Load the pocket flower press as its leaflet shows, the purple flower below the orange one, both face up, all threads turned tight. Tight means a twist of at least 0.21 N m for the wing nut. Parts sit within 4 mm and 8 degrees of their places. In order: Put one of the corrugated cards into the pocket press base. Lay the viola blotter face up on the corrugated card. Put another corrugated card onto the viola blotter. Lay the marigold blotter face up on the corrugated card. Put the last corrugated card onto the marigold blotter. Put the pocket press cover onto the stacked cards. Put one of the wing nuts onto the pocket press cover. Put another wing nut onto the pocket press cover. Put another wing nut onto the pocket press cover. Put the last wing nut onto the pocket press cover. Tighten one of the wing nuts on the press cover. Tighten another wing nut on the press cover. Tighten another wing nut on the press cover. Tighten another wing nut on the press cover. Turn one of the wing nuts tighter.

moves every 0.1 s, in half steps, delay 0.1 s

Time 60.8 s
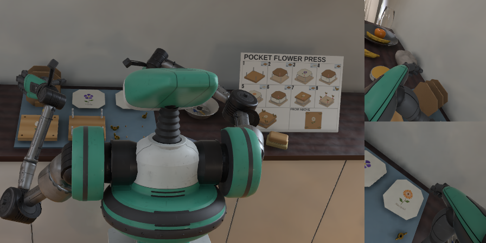C536 R498769657500600499486501599096t515472614i521621615m504622615r487623612l471619590e574731588 L412744623513536592599498487096t515519619i521386618m504382617r487378612l471382591e419783511

R444538547 L489584555503468503500i500495497e540518534
R460524533 L492584545503474503500e539518525
R481512518 L495570534502480501500
L496550524502486501500
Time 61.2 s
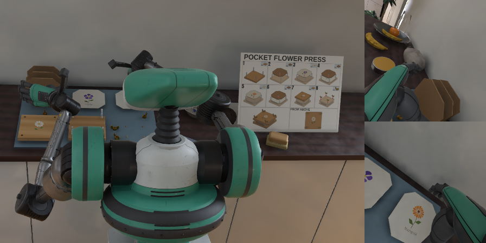C536 R486778667501600499486501599096t515472614i521621615m504622615r487623612l471619590e554733586 L408762635491535593600500510096t515527614i521380615m504379616r487378612l471382591e427787519

L497526512
hold
R498498499
hold
